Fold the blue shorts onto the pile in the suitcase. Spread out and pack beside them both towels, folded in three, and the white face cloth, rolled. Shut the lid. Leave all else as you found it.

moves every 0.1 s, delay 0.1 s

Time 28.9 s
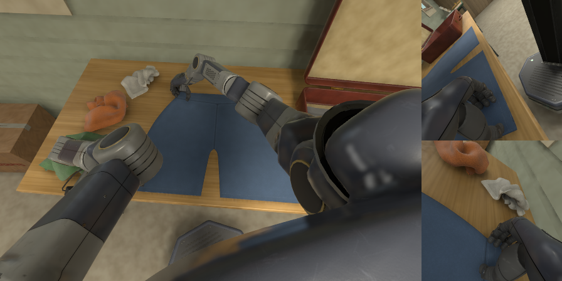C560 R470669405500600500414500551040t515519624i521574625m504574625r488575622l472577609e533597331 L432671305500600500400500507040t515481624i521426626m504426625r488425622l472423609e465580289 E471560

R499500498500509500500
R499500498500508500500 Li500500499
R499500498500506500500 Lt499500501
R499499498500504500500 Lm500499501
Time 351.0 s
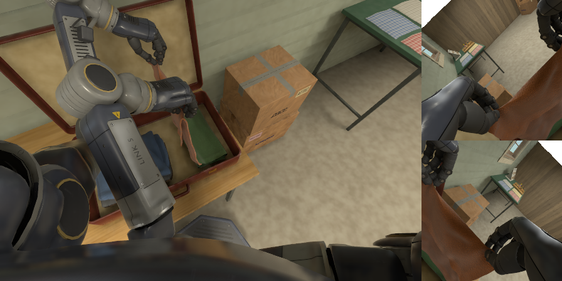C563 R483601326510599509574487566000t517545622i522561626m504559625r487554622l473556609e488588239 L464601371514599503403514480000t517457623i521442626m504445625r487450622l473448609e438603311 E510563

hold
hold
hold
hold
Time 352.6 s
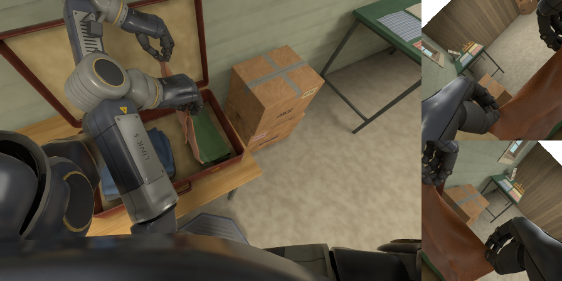C563 R485601327510599508575487565000t517545622i522561626m504559625r487554622l473556609e488588239 L467601371514599502403514483000t517457623i521442626m504445625r487450622l473448609e440603313 E511563

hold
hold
R500502499 L499501499
R499504500 L498504499500500501500e493500498
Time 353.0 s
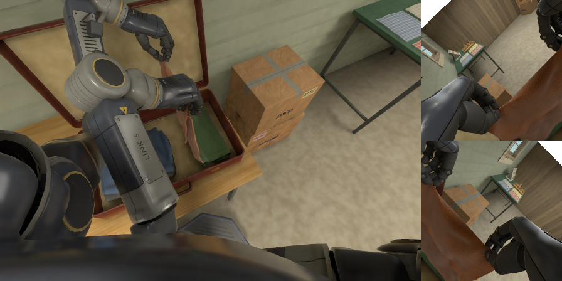C563 R485601327510599508575487565000t517545622i522561626m504559625r487554622l473556609e488588239 L467601371514599502403514483000t517457623i521442626m504445625r487450622l473448609e440603313 E511563

R498505501500500501500 L497506500e491500497
R497506501499500501500 L497505500e492500497
R497507500 L497506500500499501500e492501498
R498507500500500501500 L498507500e493501498
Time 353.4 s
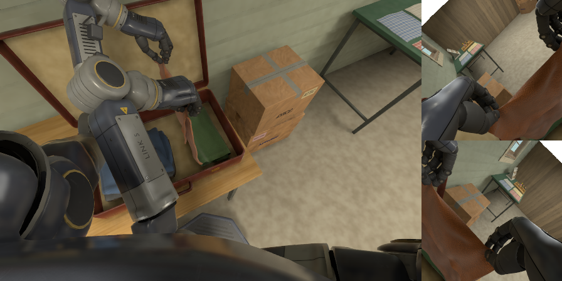C563 R484604328509599508575488565000t517545622i522561626m504559625r487554622l473556609e488588240 L465604372513599502402513483000t517457623i521442626m504445625r487450622l473448609e437604311 E511563

R498508501500500501500 L498507501500500501500e493500497
R498508501499500501500 L498508501500500501500e493500497
R499509501 L498509500500499502500e494501496
R500510501500499501500 L499509500e494502496
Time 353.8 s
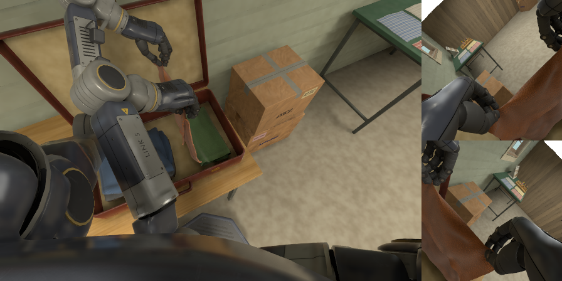C563 R482607329508599507575489565000t517545622i522560626m504559625r487554622l473556609e489588240 L464608373511599502402511482000t517457623i521442626m504445625r487450622l473448609e433604310 E511563

R500511500499499502500 L500510499500500501500e494502496
R501511499499500502500 L501511499500500502500e495502496
R502511499499500502500 L502511500500500502500
R503513499499500502500 L503513500500500502500
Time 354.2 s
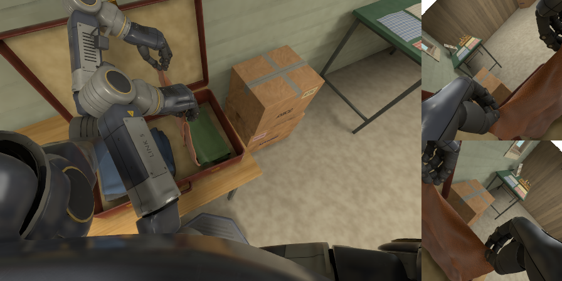C563 R482613329506600505575492565000t517545622i522560626m504559625r487554622l473556609e490590240 L463613373508600502402508481000t517457623i521442626m504445625r487450622l473448609e431606308 E511563

R504513500498500502500 L505514500500500503500
R506513501498500502500 L506513500499500503500
R508512502499500502500 L508511501499500503500
R510510502499500502500 L509510502
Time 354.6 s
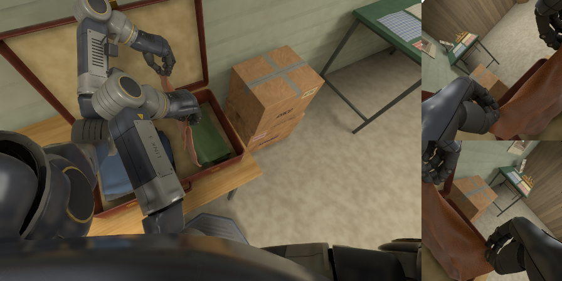C563 R483619330503600503575496566000t517545622i522560626m504559625r487554622l473556609e491592241 L464619374505600501402505481000t517457623i521442626m504445625r487450622l473448609e432607307 E511563

R512508503 L512508503500500502500
R515507505499500501500 L516507505500500502500
R518508506499500501500 L518507506500500502500
R519509506499500501500 L518508506
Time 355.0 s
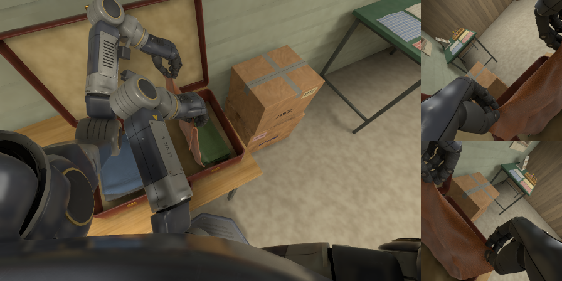C563 R488623332501600501575498566000t517545622i522560626m504559625r487554622l473556609e492594241 L469623376502600500402502481000t517457623i521443626m504445625r487450622l473448609e435607308 E511563

R518509506 L518509506
R518510506 L518510506
R518512506 L518511505
R518512505 L518512505
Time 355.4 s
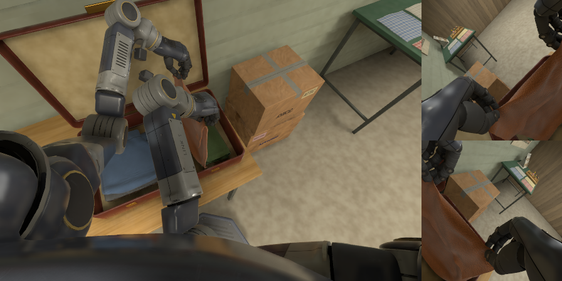C563 R496628336501600500575500566000t517545622i522560626m504559625r487554622l473556609e494597243 L478628379501600500402501481000t517457623i521443626m504445625r487450622l473448609e439606310 E511563

R518512506 L518512506
R517513506 L518512506
R517513505 L517512506
R517512505e508509506 L516512505
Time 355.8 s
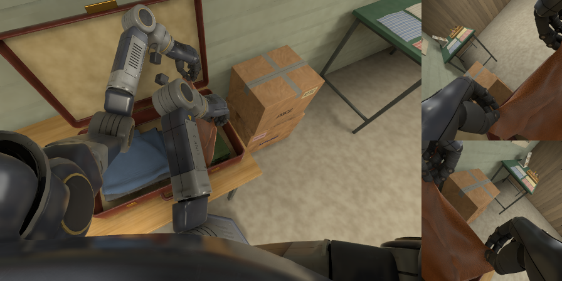C563 R503633338501600500575500566000t517545622i522560626m504559625r487554622l473556609e496600244 L484633382501600500402501481000t517457623i521443626m504445625r487450622l473448609e441606311 E511563

R515511505 L515511504
R514511504 L514511504
R513511503 L513511504
R513511503 L512510503
